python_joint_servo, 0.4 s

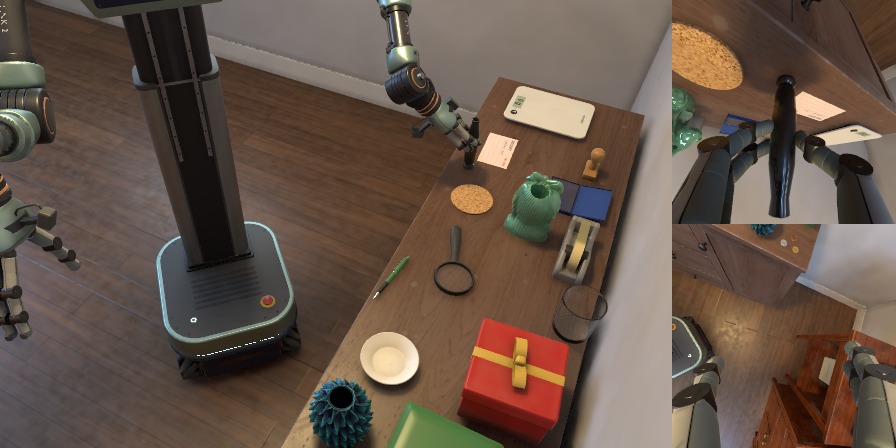R joints 38 6 87 15 -105 26, 645 -241 303, 34 14 -93, 88 -40 26, 126, tips 0 -75 146, 12 74 147, -12 74 147. L joints -37 55 101 -2 -69 21, 290 640 97, 17 71 -69, -97 23 0, 19, tips 0 18 145, 12 -18 147, -12 -17 146. Torso joints 847. Camera 1225 8 964, -65 20 -73, 30 95 0
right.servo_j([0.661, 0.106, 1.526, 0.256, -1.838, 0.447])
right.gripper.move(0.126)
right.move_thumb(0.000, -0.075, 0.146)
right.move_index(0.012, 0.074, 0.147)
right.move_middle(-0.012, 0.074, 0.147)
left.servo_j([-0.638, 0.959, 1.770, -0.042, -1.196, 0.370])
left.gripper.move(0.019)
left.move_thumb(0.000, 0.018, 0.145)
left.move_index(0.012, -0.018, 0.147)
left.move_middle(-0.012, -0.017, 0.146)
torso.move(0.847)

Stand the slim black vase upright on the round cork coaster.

right.servo_j([0.662, 0.107, 1.525, 0.256, -1.838, 0.447])
left.servo_j([-0.472, 0.930, 1.799, 0.029, -1.330, 0.230])
left.gripper.move(0.004)
left.move_thumb(0.000, 0.005, 0.140)
left.move_index(0.012, -0.008, 0.143)
left.move_middle(-0.012, -0.007, 0.143)
